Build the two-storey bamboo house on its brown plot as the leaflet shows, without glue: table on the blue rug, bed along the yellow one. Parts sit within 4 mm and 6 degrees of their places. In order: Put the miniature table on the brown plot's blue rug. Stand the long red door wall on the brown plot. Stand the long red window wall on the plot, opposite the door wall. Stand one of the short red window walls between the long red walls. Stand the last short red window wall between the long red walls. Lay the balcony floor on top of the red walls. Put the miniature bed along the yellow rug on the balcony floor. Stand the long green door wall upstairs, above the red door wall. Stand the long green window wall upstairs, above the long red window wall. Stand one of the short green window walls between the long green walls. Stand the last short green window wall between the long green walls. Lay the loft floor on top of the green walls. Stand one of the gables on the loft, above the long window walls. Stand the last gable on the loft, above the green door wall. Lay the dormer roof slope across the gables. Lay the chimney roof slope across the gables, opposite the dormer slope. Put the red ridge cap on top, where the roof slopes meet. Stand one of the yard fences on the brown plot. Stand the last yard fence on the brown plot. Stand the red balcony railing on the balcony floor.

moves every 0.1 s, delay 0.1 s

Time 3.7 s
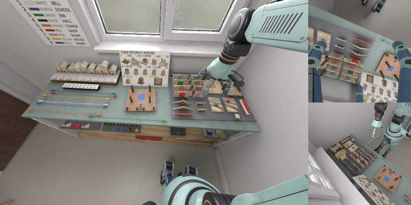C557 R566593331501600500402500521142t500418647i571541647m429541647e556509248

B508500507
B509499507
B509499507
B509499507
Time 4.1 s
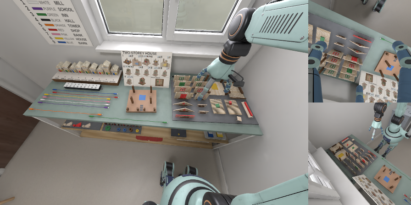C557 R566593331501600500402500521142t500418647i571541647m429541647e556509247

B510499508
B510499508
B510499509
B511499509
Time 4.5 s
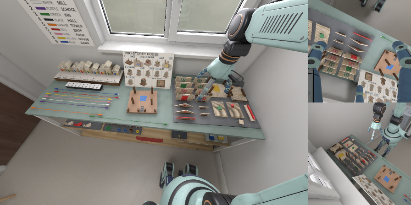C557 R566593331501600500402500521142t500418647i571541647m429541647e556509247

B511499509
B511499508
B510499508
B510499509
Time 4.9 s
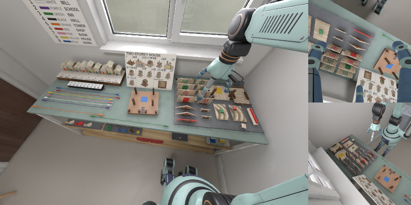C557 R566593331501600500402500521142t500418647i571541647m429541647e556509247

B510499509
B510499508
B510499507
B510499507
